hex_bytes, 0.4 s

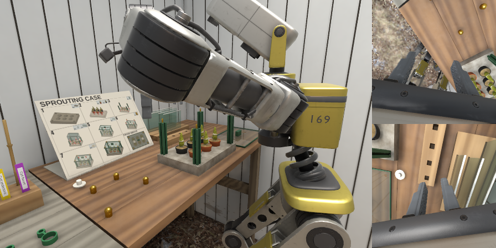R -47 162 1110, -4 98 -18, -97 1 26, 25. L -99 95 515, 0 100 0, -13 0 99, 64. Base. Camera 1156, -1 25 97, 100 2 0

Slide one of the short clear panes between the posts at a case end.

60AB508A279E63AC06C4B8008008008008008006A0800800800
